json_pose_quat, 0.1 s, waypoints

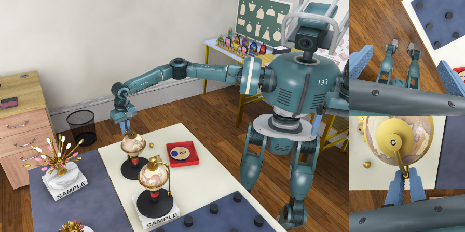R 293 -731 981, 0 0 -100, 83 -56 0, 11. L 479 44 1256, 0 0 -100, 0 -100 0, 110. Base. Camera 1189 -229 1723, -80 -24 -55, -28 96 -1
{"right": {"position": [0.293, -0.731, 0.981], "rotation": [0.000, -0.882, -0.471, 0.000], "gripper": 0.011}, "left": {"position": [0.479, 0.044, 1.256], "rotation": [0.000, 1.000, 0.000, 0.000], "gripper": 0.110}, "base": [0.000, 0.000, 0.000]}

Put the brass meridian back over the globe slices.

{"right": {"position": [0.293, -0.731, 0.972], "rotation": [0.001, -0.884, -0.467, 0.000], "gripper": 0.008}}
